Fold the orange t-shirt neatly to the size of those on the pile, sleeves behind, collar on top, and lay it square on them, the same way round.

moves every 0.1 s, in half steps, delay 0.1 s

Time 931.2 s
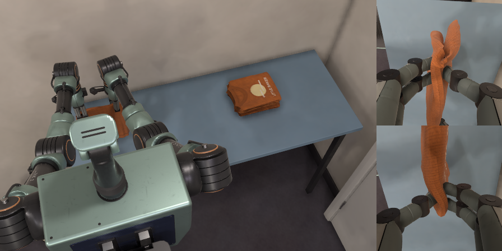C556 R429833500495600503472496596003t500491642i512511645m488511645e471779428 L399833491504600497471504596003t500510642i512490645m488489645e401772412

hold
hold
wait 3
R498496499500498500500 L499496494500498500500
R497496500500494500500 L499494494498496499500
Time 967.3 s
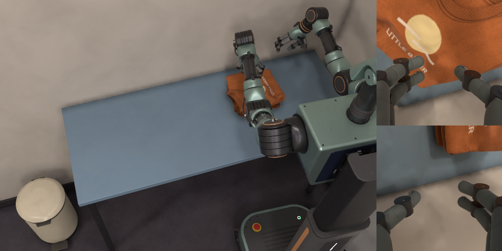C556 R610854597462592511410466473050t500466646i512533647m488533647e657817516 L571864567525597505410521539039t500529646i512472646m488472646e567828487

L473502499504526511500
L474502498504526511500
L474500498503526510500
L474500498503526510500
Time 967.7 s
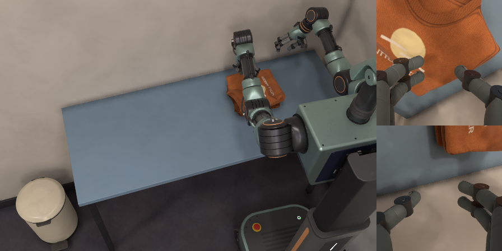C556 R610854597462592511410466473050t500466646i512533647m488533647e657817516 L566865567518598504418513556039t500529646i512472646m488472646e566827488

L474500498503526510500
L474500498501526511500
L472500496500526510500
L472498496500526510500
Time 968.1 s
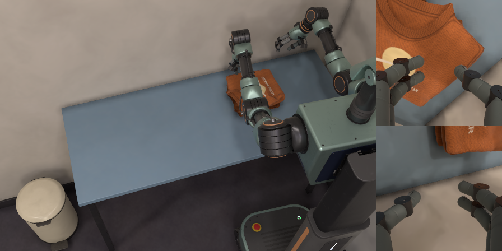C556 R610854597462592511410466473050t500466646i512533647m488533647e657817516 L560866567511599502430507571039t500529646i512472646m488472646e564827489

L474498495501526508500
L475498496501526508500
L477500497498524509500
L481498498499520507500
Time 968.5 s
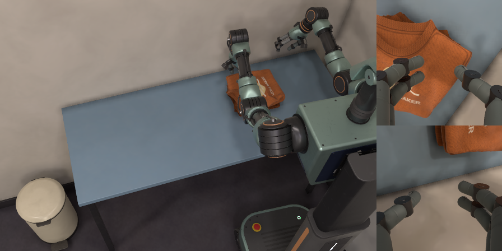C556 R610854597462592511410466473050t500466646i512533647m488533647e657817516 L554866566505600500445503583039t500529646i512472646m488472646e563826489

L485496496499516504500
L491498495499510504500
L495498496
hold
